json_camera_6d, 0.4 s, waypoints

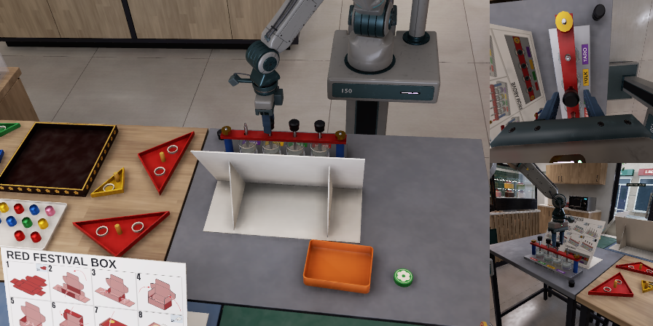R 69 -115 1631, 10 71 70, 17 -70 69, 46. Base. Camera 1202, -10 -71 -69
{"arm": {"position": [0.069, -0.115, 1.631], "rotation": [-0.979, -0.049, 0.197, 0.174, -0.703, 0.690], "gripper": 0.046}, "base": [0.000, 0.000, 0.000]}

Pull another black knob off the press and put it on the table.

{"arm": {"position": [0.069, -0.114, 1.632], "rotation": [-0.980, -0.043, 0.194, 0.167, -0.703, 0.691], "gripper": 0.006}, "base": [0.000, 0.000, 0.000]}
